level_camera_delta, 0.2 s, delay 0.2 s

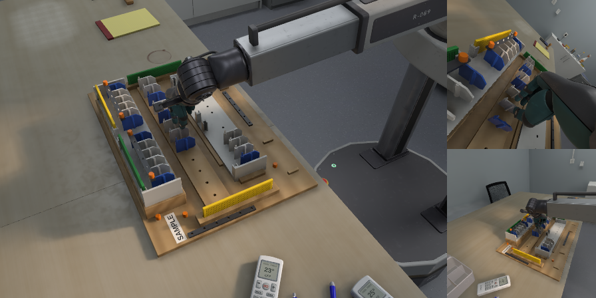R -120 683 744, 1 100 0, -44 1 90, 10, tips 15 35 122, 24 60 122, 7 60 122, -8 32 79, -18 32 70. Base. Camera 774, -1 73 69, 100 1 0

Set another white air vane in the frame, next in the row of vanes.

R494526501500498501499t500500500i500500500m500500500r500499499l500500501 B500500500
